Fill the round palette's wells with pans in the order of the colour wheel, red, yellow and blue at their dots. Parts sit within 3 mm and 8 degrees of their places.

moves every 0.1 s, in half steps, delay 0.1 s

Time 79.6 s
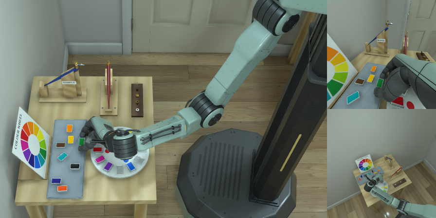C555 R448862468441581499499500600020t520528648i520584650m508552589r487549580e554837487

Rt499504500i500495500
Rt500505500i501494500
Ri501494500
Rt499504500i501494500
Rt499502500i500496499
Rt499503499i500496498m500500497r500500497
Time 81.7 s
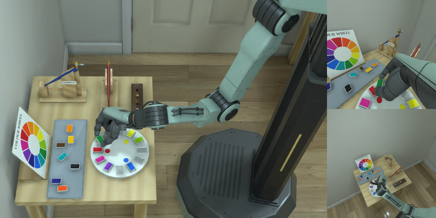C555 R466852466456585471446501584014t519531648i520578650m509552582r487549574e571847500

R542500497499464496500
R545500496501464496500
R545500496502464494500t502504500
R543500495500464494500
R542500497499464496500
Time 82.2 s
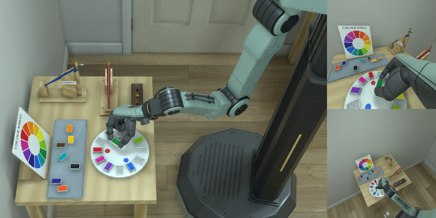C555 R479852464472587459421503561014t520531649i520578650m509552582r487549574e582851509

R542500497499464496500
R543500495500464494500
R541502495502464494500
R543504495501464496500
R539506494499464496500
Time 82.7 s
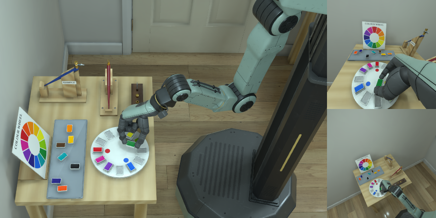C555 R492853463491588453405507531014t521532649i520578650m509552582r487549574e589852514

R532510496500464494500
R524512496500468494500
R515510498501476496500
R508506500501486498500
hold
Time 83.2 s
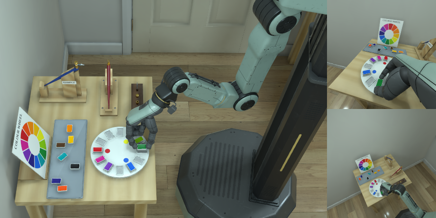C555 R499855462508588454401510503014t521532649i520578650m509552582r487549574e591853517

R500500500t499503499
hold
hold
hold
hold
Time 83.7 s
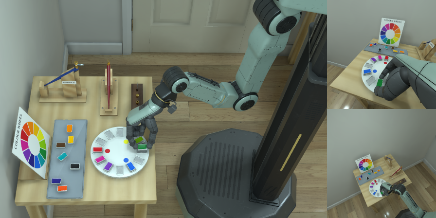C555 R500855462509588453401511502015t520531649i520578650m509552582r487549574e591853517

hold
R500510500
R498518499
R498516499
R500510500
R500506500499502502500
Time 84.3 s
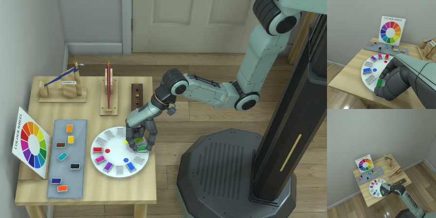C555 R499858461509588453401511502015t520531649i520578650m509552582r487549574e592853517

R498502499499502504500
R500500500499498510500
R502502501500498515500
R504502501497500510500
R502502499493500504500
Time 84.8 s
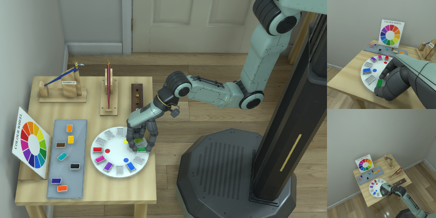C555 R499859461503588453400504502015t520531649i520577650m509552582r487549574e597853519

R499504502484500500500t501504499
R500506506477500500500
R500504506484500500500
R499502502494500500500
hold
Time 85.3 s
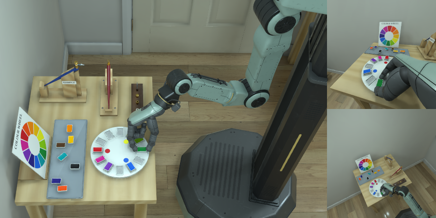C555 R499859462502581442400503501014t520531648i520578650m509552582r487549574e602853521

hold
R500500500498500499500t500503499i500498499
R502500501496500499500t500501500i500499500
Rt500499500i500501500
hold
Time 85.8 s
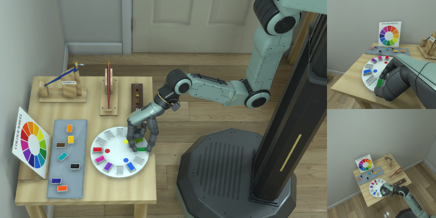C555 R499859462502580440400503501015t520531648i520578650m509552582r487549574e603853521

R500498500t500499500i500501500
Rt500499500i500501500
R498492499t500497500i499503500
R500486500i499505500m500500503r500499502
R500480500t500499500m500499504r500499504
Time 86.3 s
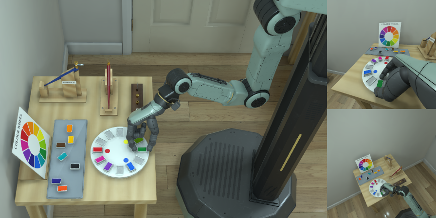C555 R499858462502580440400503501019t520528648i520581650m509552582r487549574e603853521

R498476501t500501500m500499504r500499505
R489480503m499500503
R474486505m499500503r500500502
R456490509502498501500m500501502
R439492512t499500500m500501502
